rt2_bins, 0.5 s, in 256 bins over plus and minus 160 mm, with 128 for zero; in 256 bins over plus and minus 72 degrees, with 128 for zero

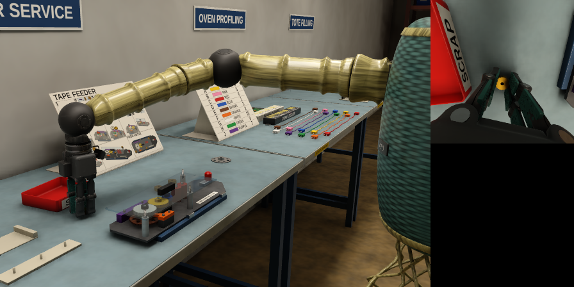R 922 -94 25, 0 0 -100, -70 71 0, 22. Base. Camera 550 985 488, 3 -97 -25, -100 -3 2

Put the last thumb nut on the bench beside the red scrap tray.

0 129 128 124 128 128 127 173 128 128 128
